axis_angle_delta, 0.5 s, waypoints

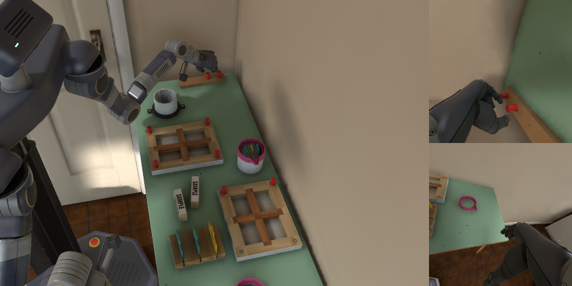R 406 -334 184, -8 16 -98, 97 -20 -11, 96, tips 15 -12 123, 21 106 124, 4 106 125, -13 107 122, -28 104 102. L 322 740 63, -10 55 -83, -98 -19 -1, 16, tips 15 -25 124, 15 -68 125, 6 -43 74, -10 -40 66, -21 -39 59. Base. Camera 642 -655 1163, -14 66 -73, 98 22 2

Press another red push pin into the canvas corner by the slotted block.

left position: 0.1 0.1 -2.7; rotation: 0.82 -0.10 -0.57 0.2; gripper: 1.6; thumb: 0.0 0.0 0.0; index: 0.0 0.0 0.0; middle: 0.0 0.0 0.0; ring: 0.0 0.0 0.0; little: 0.0 0.0 0.0
base: 0.0 0.0 0.0
